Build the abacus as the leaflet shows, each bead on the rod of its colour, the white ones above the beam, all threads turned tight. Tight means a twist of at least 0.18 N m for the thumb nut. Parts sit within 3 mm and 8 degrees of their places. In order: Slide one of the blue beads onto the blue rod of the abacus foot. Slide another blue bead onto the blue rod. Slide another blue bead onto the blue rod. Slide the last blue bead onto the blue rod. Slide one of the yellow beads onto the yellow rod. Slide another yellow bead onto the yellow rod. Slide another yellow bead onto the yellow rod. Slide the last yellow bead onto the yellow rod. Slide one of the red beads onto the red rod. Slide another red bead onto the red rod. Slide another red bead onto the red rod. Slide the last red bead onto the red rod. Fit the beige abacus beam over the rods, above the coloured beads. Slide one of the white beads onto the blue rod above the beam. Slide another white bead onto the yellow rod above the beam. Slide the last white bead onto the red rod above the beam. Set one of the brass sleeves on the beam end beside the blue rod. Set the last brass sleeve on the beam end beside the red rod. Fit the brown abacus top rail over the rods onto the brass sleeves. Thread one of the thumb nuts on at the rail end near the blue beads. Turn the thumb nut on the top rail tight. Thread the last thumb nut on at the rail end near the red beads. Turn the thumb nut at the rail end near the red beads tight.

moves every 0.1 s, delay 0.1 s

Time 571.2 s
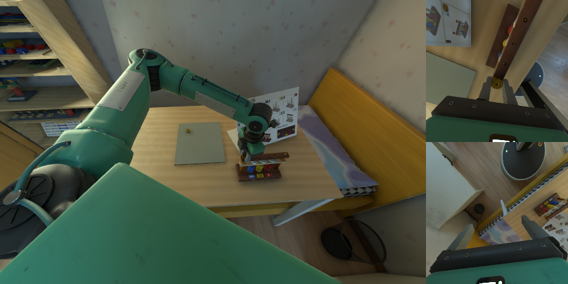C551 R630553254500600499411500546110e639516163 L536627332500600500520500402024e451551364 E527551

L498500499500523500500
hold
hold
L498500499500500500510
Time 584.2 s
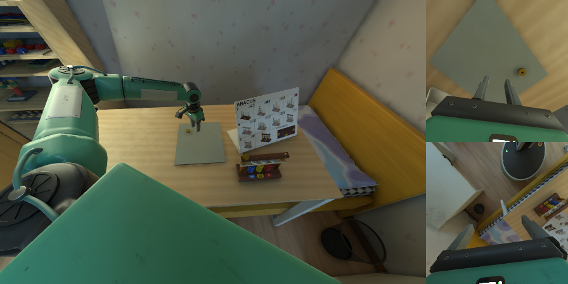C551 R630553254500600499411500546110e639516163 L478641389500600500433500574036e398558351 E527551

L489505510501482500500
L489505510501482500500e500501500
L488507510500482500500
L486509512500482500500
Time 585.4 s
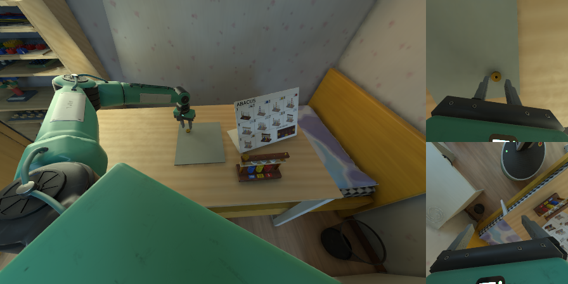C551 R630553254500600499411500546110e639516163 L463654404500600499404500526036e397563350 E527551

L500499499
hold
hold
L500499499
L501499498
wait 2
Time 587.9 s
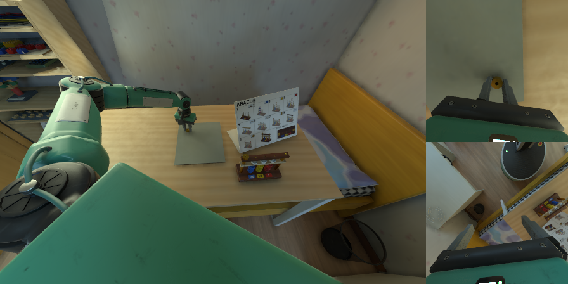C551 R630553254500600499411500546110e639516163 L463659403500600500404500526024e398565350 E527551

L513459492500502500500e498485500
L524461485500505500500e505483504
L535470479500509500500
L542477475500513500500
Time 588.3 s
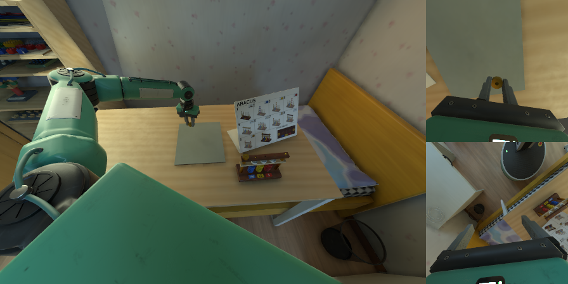C551 R630553254500600499411500546110e639516163 L471644399500600500405500532024e397559350 E527551

L544480474499515500500
L543481474499515500500
L543481474500515500500e527491512
L543481474500515500500e531490513
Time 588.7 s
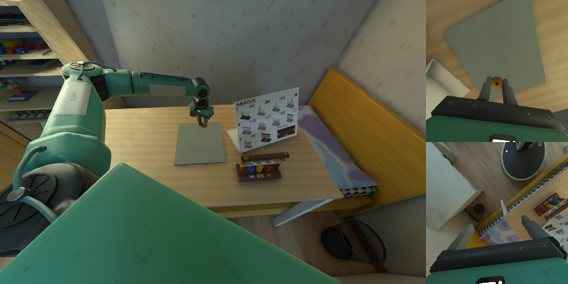C551 R630553254500600499411500546110e639516163 L491635388500600500415500552024e406557355 E527551

L544482474500515500500e532493512
L544483474500515499500e533494511
L544484474500516500500e535493510
L544485474500516500500e538494509
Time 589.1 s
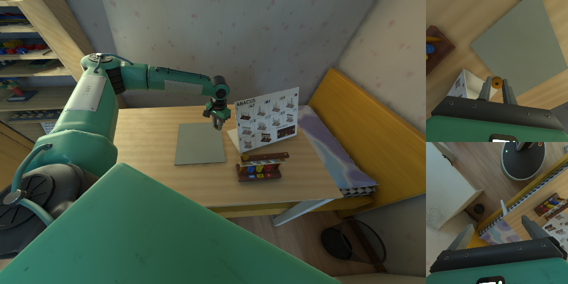C551 R630553254500600499411500546110e639517163 L510628376500600500429500571024e419553360 E527551

L544487473500515500500e540495508
L545487473500515499500e544497507
L545490473499515499500e545498505
L545493473500515500500e547498502
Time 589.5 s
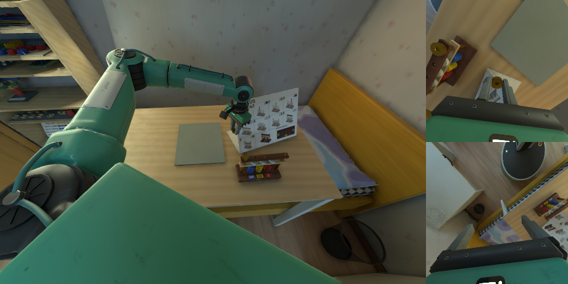C551 R630555254500600499411500546110e639517163 L530623364500600500448500585024e437551363 E527551

L545493473500515500500e547499500
L545493473500516499500e546500498
L545495473500516499500e549499495
L545497473500515500500
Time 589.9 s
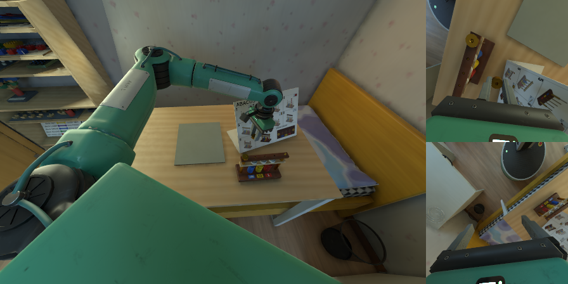C551 R630554254500600499411500546110e639517163 L550620353500600500470500595024e457550363 E527551

L545497473500514500500
L542499474500512499500
L538501476500509499500e542504487
L531504480500505499500e534505488
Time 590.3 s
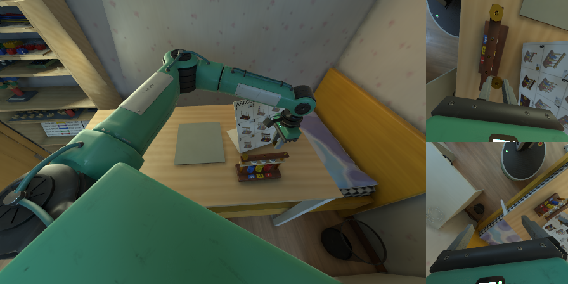C551 R630553254500600499411500546110e638516163 L570619341499600500489500599024e477550359 E527551

L523507485500502499500e526506490
L514508491
L506506496
L501503498
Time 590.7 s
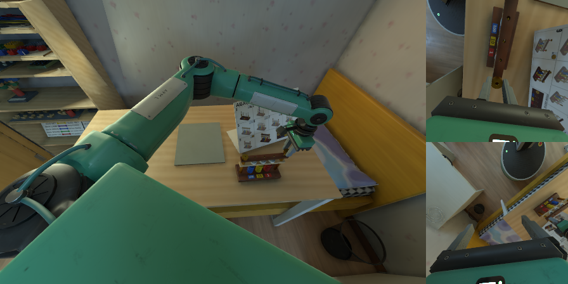C551 R630554254500600499411500546110e638517163 L579624336500600500492500600024e489553354 E527551

hold
hold
hold
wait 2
L497498500
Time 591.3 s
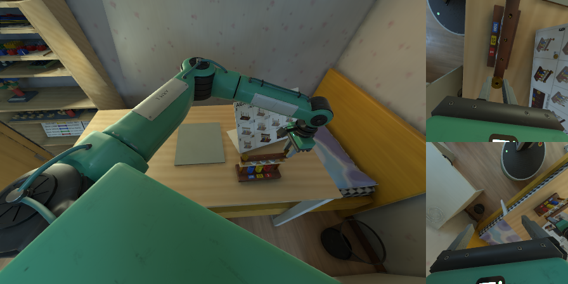C551 R630554254500600499411500546110e639517163 L580624335500600500492500600024e490554354 E527551

hold
L498499500
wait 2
L499499500
L498500501
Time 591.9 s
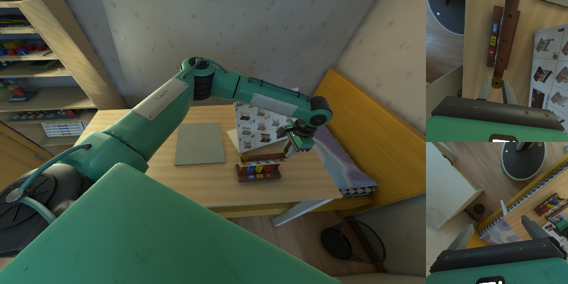C551 R630554254500600499411500546110e639517163 L579624335500600500492500600024e489554354 E527551

L498501501500496500500
L498502500500489500500
L499502499500484500500
L499501499501482500500
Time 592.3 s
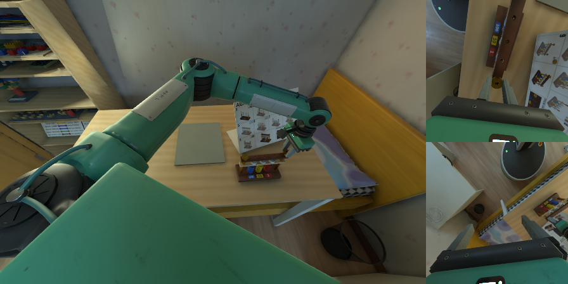C551 R630554254500600499411500546110e639517163 L579625336500600500481500598024e489554354 E527551

L499500500501475500500e501499499
L498499500500463499500
L498499500500455499500e500498500
L498499499500452500500
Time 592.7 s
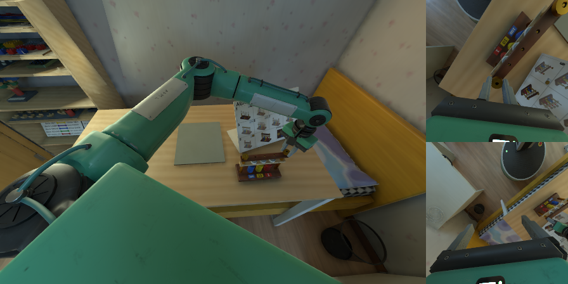C551 R630553254500600499411500546110e638516163 L579625336500600500439500579024e489554354 E527551

L499500499500463500500
L499501500500482500500
L499501500
L498502499
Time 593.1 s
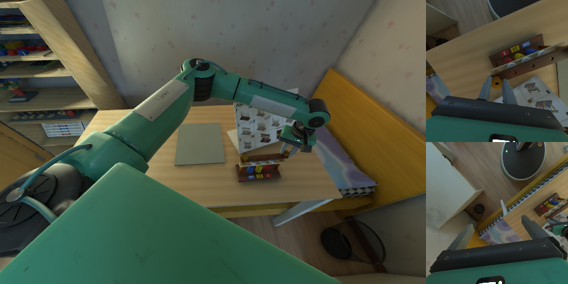C551 R630555254500600499411500546110e639517163 L579627336500600500411500546024e490555354 E527551

L498502500
L498502500e501498499
L498503500
L499499500
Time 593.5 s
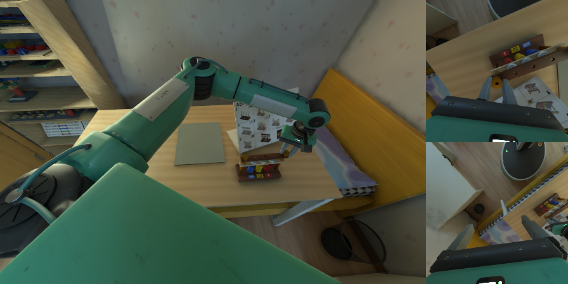C551 R630553254500600499411500546110e639516163 L579626336500600500411500546024e490553354 E527551

hold
hold
L498499500
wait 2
L498499500500521500500
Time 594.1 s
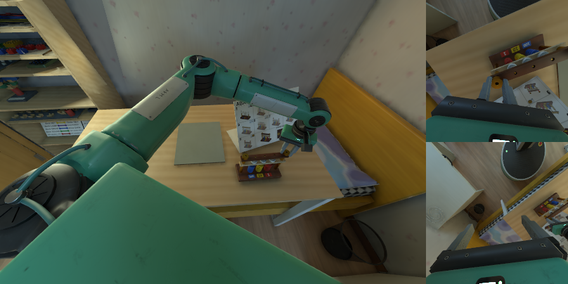C551 R630553254500600499411500546110e638516163 L579625336500600500411500546024e490552354 E527551

L498499500500542500500
L498499500500550500500e500503500
L498499500500550500500
L499499500500550500500e502501499
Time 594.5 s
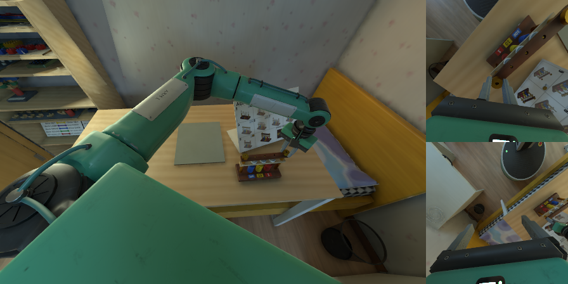C551 R630553254500600499411500546110e638516163 L579626336500600500445500583024e489554354 E527551

L499499499500550500500
L499499499500550500500
L499499499499550500500e503504499
L499499499499550500500
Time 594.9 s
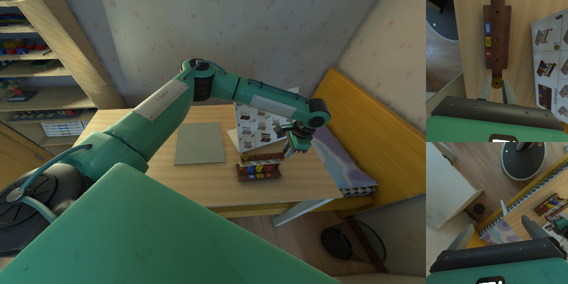C551 R630553254500600499411500546110e638516163 L579626336500600500517500599024e489555354 E527551

L499499499500550500500e502500499
L499499499500550500500
L499499499500550501500
L499499499500550501500
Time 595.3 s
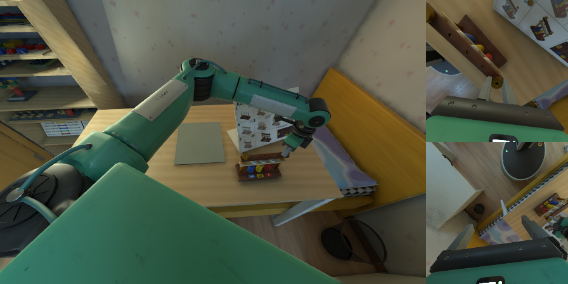C551 R630553254500600499411500546110e638516163 L579625336500600500580500560024e489555354 E527551

L499499499499550500500e502502499
L498499498499550500500
L498499498500550501500
L498499499500550501500e502502499
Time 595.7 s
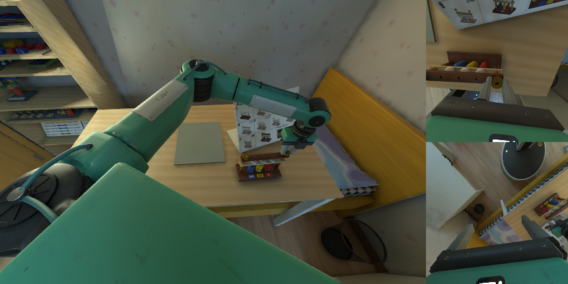C551 R630553254500600499411500546110e638516163 L579625336500600500599500488024e489556354 E527551

L498499499499550501500
L498499499500550501500e502501499
L498499499500550500500
L498499499500550501500e502501499
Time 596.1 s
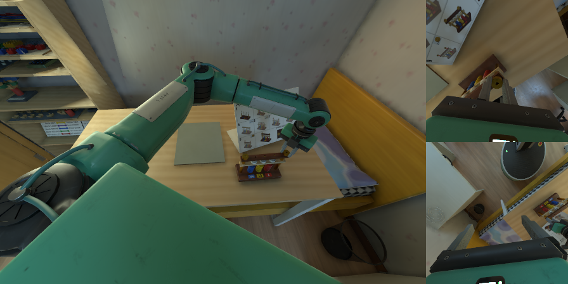C551 R630553254500600499411500546110e638516163 L579626336500600500564500423024e489557354 E527551

L498499499500546501500
L498499499500529500500
hold
hold
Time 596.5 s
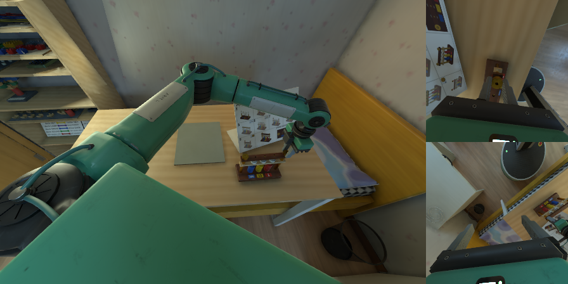C551 R630553254500600499411500546110e638516163 L579626336500600500507500400024e489557354 E527551

hold
L498500499500500501510
hold
hold
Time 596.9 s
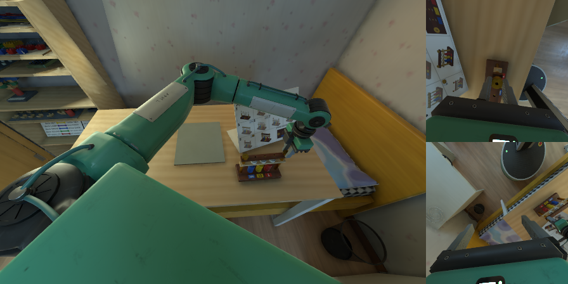C551 R630553254500600499411500546110e638516163 L579626336500600500505500400033e489557354 E527551

L498499500
L498499500500488500500
L499498500500467499500e501498500
L499499500500453499500
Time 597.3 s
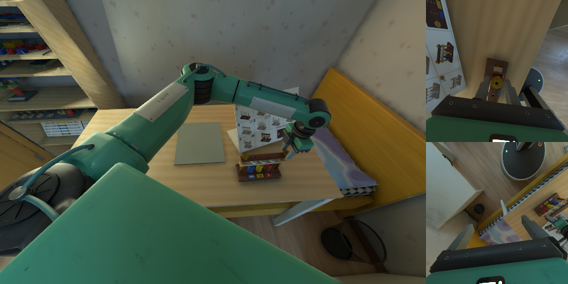C551 R630553254500600499411500546110e638516163 L579626336500600500519500402034e489558354 E527551

L498499500501449500500e502499500
L498499499500448500500
L499499499500448500500e502499500
L499500500500449500500
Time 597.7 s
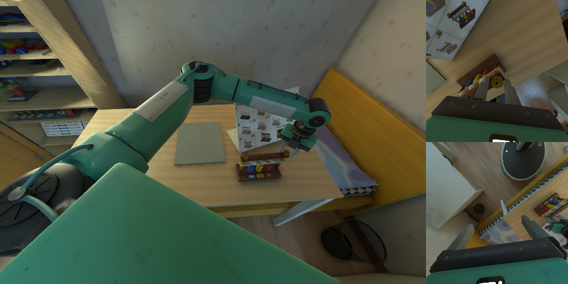C551 R630553254500600499411500546110e638516163 L579626336500600500582500443034e489557354 E527551

L499499500501449500500e502499500
L498499499501448500500
L499498499500448499500e501496499
L499499500500448499500
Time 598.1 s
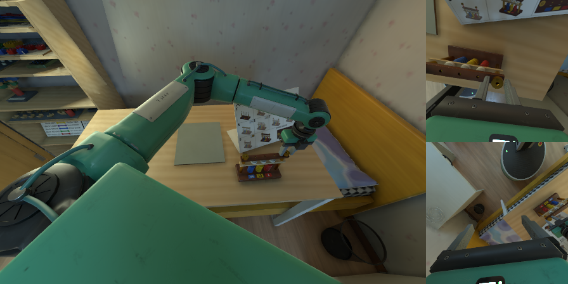C551 R630553254500600499411500546110e638516163 L579626336500600500598500518034e489556354 E527551

L498499500500449500500
L498499499500449500500e502500499
L499499500500448500500
Re499499502 L499499499500448500500e503498499
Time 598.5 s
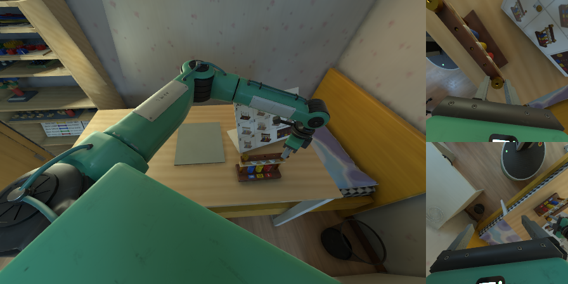C551 R630554254500600499411500546110e639516163 L579626336500600500557500582034e489556354 E527551

L499499499500449500500
L499498500501449500500
L498499500501448500500e502499499
L498499499500448500500
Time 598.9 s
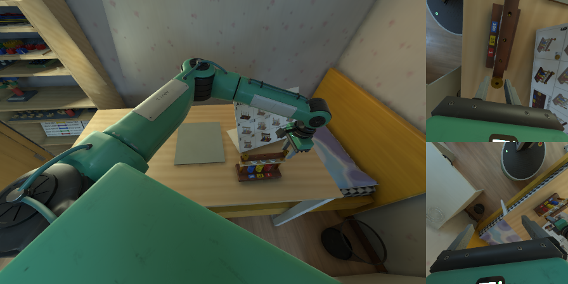C551 R630553254500600499411500546110e638516163 L579626336500600500482500598034e490555354 E527551

L498499499500448499500e502496499
L499500500500448499500
L499499500500449500500
L499498500500449500500e502498499
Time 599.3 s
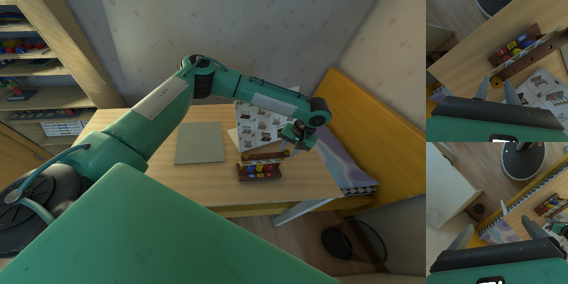C551 R630552254500600499411500546110e638515163 L579625336500600500418500557034e490552354 E527551

L499499499501448499500
L498499499501448499500
L498500499500449500500e502499499
L498499500500448500500
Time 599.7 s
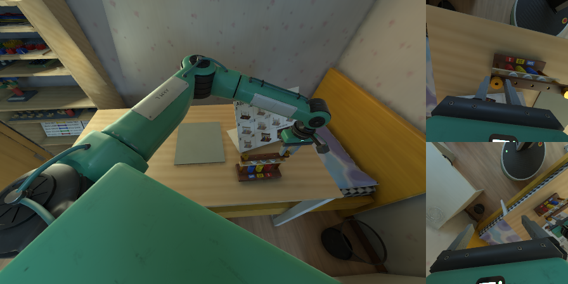C551 R630553254500600499411500546110e638516163 L579626336500600500402500482034e490552354 E527551

L499499500500448500500e501497499
L499499500500460499500
L499498500500481499500
hold
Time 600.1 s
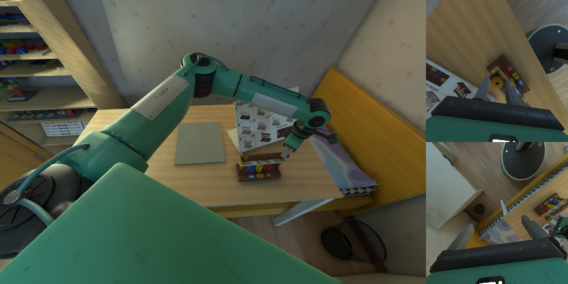C551 R630553254500600499411500546110e638516163 L579626336500600500432500426034e490551354 E527551

L498499499500500500500
L499499499500500500466
hold
hold
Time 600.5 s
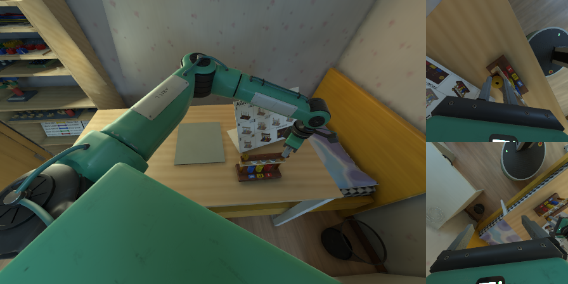C551 R630553254500600499411500546110e638516163 L579626336500600500434500425024e490551354 E527551

hold
L498499499500512500500
L498499499500533500500e503501499
L498499499500547500500
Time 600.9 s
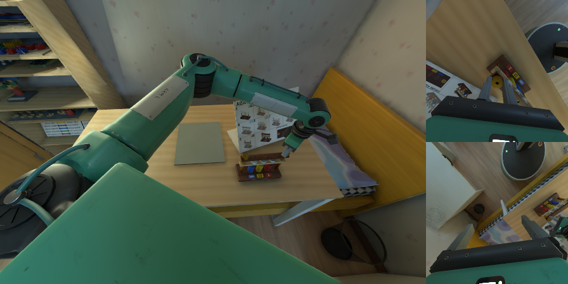C551 R630553254500600499411500546110e638516163 L579626336500600500424500435024e490551354 E527551

L498499499500552500500
L498499499500552500500e503503499
L498499499500552500500
L498499499500552501500
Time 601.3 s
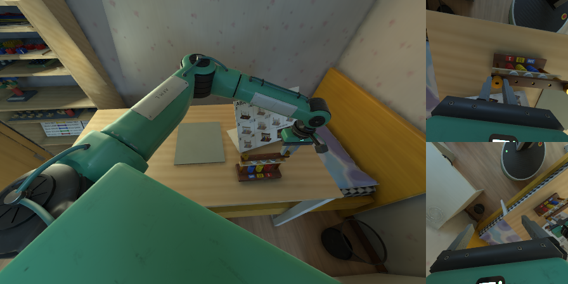C551 R630553254500600499411500546110e638515163 L579625336500600500400500507024e490551354 E527551

L498499500500551501500e503504499
L498499500500551500500
L497499500500552501500
L497499500500552501500e502501499
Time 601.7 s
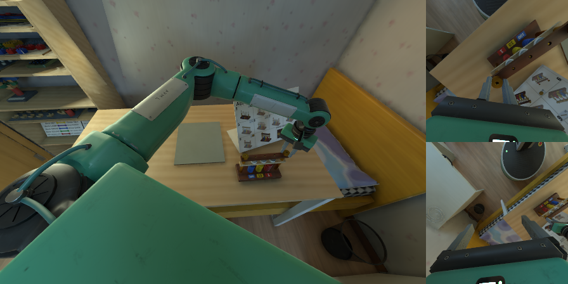C551 R630553254500600499411500546110e638516163 L579626336501600500435500576024e489553354 E527551

L497499500500552501500
L497500500500552501500
L497500500500551501500e502502499
L497500500500551501500
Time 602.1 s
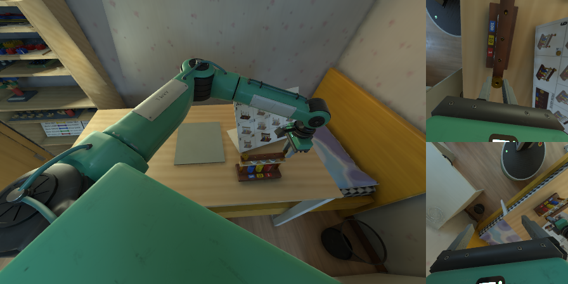C551 R630553254500600499411500546110e638516163 L579626336501600500508500600024e489555354 E527551

L497500500500552501500
L497500500500552501500e502502499
L497500500500552501500
L497500501501552501500
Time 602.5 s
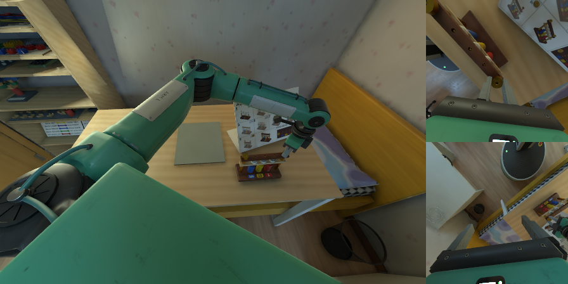C551 R630553254500600499411500546110e638516163 L579626336501600499576500565024e489556354 E527551

L497500501500551501500e502502500
L498500501500551501500
L498500501501552500500
L498500501501552500500e502501500
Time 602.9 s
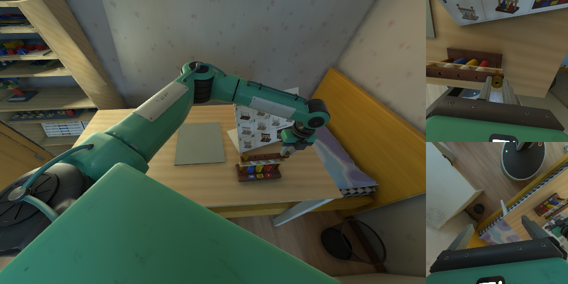C551 R630554254500600499411500546110e638516163 L579626336500600499600500492024e489557354 E527551

L498500501500552501500
L498500501500552501500
L498500501500551500500e502500500
L498500501500551500500
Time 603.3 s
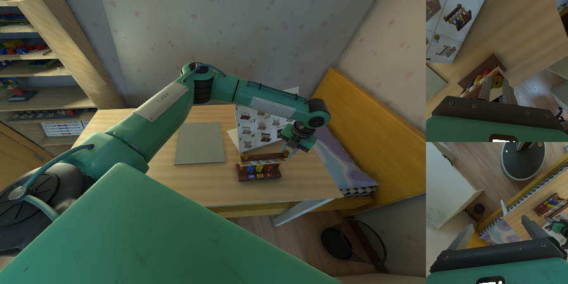C551 R630553254500600499411500546110e638516163 L579626336500600499565499424024e489557355 E527551

L499500500501552500500
L499500500501540500500
L499500500500519500500
hold
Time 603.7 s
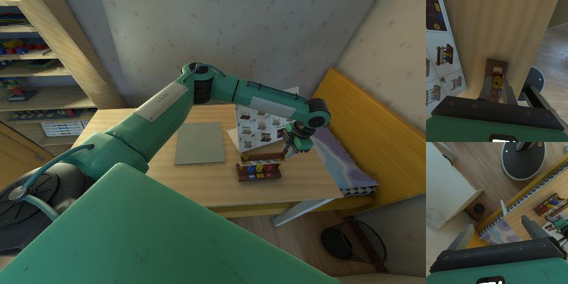C551 R630553254500600499411500546110e638516163 L579626336500600500506500400024e489557354 E527551

hold
L499500500500500500510
hold
hold
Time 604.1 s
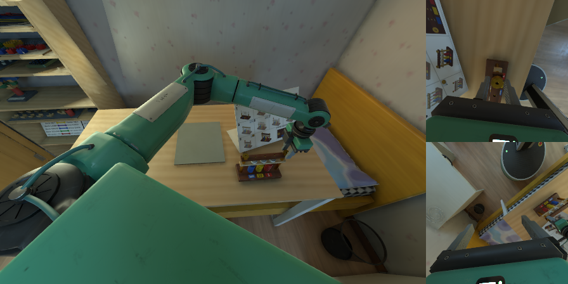C551 R630553254500600499411500546110e638516163 L579626336500600499504499400034e489558354 E527551

hold
L498498499501496500500e503495499
L498498499501478500500e502496499
L499499500500459500500
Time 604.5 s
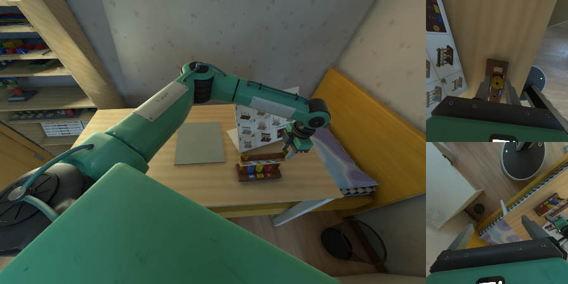C551 R630553254500600499411500546110e638516163 L579626336500600500511500401034e489557354 E527551

L499500500500450500500e502501499
L499499500500448500500
L498499499501448499500e501499500
L498500499501449499500
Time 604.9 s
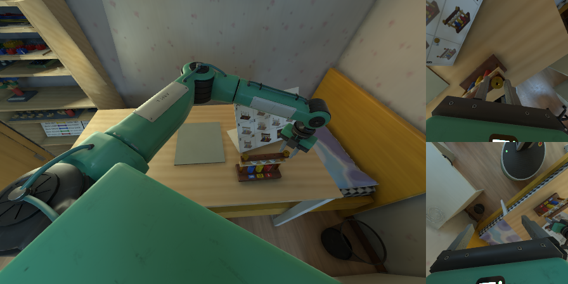C551 R630553254500600499411500546110e638516163 L579626336500600500576500435034e489557354 E527551

L499499500500449500500e502500500
L499499500500448500500
L499499499500448500500e502499500
L498499499500448500500
